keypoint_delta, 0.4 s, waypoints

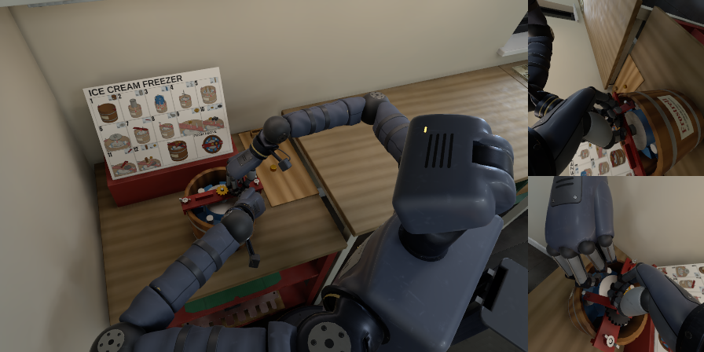R -16 822 599, 1 100 -2, -92 0 -38, 0, tips 16 46 121, 24 52 124, 7 53 124, -10 43 56, -22 42 51. L -18 811 526, -45 73 51, -80 -8 -59, 28, tips 15 -26 124, 24 -69 125, 6 -69 125, -10 -40 66, -21 -39 59. Base. Camera 1063, 5 78 62, 100 -6 0

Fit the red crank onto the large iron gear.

R501501501500500500500500500t501510496i497493497m499493496r500499501l501500500 L544525507487469527500481521t500502500i500499500m500499500r500500500l500500500
